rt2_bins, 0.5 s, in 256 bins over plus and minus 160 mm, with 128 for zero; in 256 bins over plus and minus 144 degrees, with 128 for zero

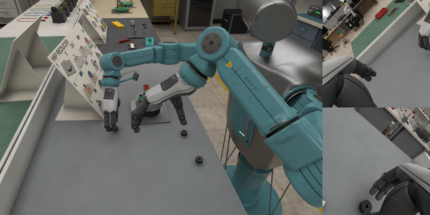R 671 6 885, 1 0 -100, 23 97 0, 34, tips 15 23 124, 24 71 126, 6 71 125. L 540 232 1061, 1 0 -100, -100 0 -1, 96, tips 15 12 123, 21 -106 124, 4 -106 125. Base. Camera 620 642 1409, -16 -80 -58, -99 17 3

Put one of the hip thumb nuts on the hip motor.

0 128 127 117 128 128 128 171 128 130 128 128 126 128 128 126 128 128 128 128 128 128 128 0 128 128 128 128 128 128 128 128 128 128 128 128
